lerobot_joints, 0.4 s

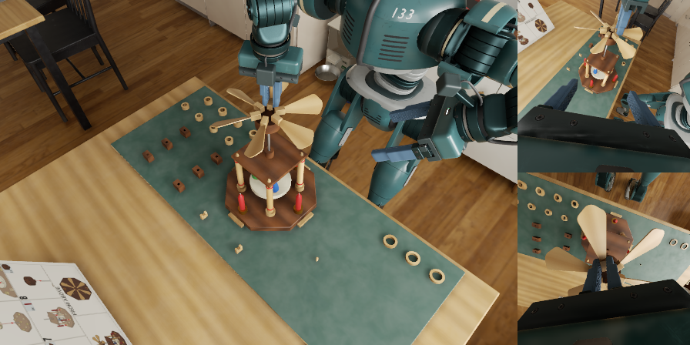R joints 128 7 -110 75 -50 91 29, 455 -7 304, -3 -5 -100, -52 85 -2, 11. L joints 114 81 -89 113 135 -69 -37, 403 232 337, 24 -75 -62, -95 -31 1, 90. Torso joints 400. Base. Camera 864 421 833, -39 -46 -79, -72 69 -5
{"right_j1.pos": 127.9, "right_j2.pos": 7.3, "right_j3.pos": -110.4, "right_j4.pos": 75.1, "right_j5.pos": -49.9, "right_j6.pos": 91.1, "right_j7.pos": 28.7, "right_grip.pos": 10, "left_j1.pos": 114.0, "left_j2.pos": 80.6, "left_j3.pos": -89.1, "left_j4.pos": 112.9, "left_j5.pos": 134.8, "left_j6.pos": -68.7, "left_j7.pos": -36.6, "left_grip.pos": 82, "t1.pos": 400.0, "forward.pos": 0.0, "left.pos": 0.0, "turn_left.pos": 0.0}

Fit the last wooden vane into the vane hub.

{"right_j1.pos": 127.9, "right_j2.pos": 8.0, "right_j3.pos": -110.5, "right_j4.pos": 76.6, "right_j5.pos": -50.5, "right_j6.pos": 89.8, "right_j7.pos": 29.2, "right_grip.pos": 0, "left_j1.pos": 114.0, "left_j2.pos": 80.6, "left_j3.pos": -89.1, "left_j4.pos": 112.9, "left_j5.pos": 134.8, "left_j6.pos": -68.7, "left_j7.pos": -36.6, "left_grip.pos": 82, "t1.pos": 399.9, "forward.pos": 0.0, "left.pos": 0.0, "turn_left.pos": 0.0}
